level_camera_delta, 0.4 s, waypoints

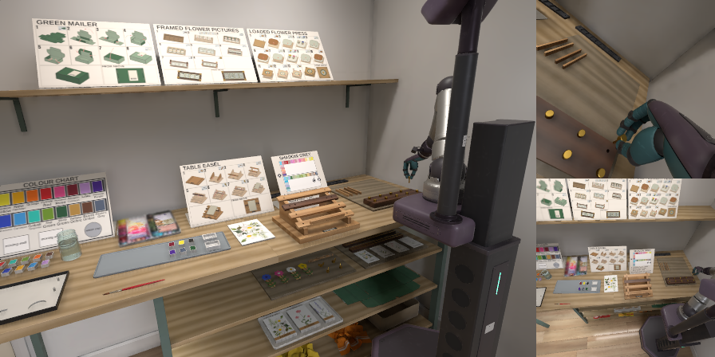R 750 465 1552, -1 100 1, -39 -1 92, 5, tips 16 36 124, 24 56 125, 6 57 125, -10 42 56, -22 42 52. Base. Camera 580, -1 27 96, 100 4 0

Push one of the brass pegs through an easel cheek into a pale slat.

R424359500504513505495t501511497i499495499m500494497r500500500l501499501 B500500500
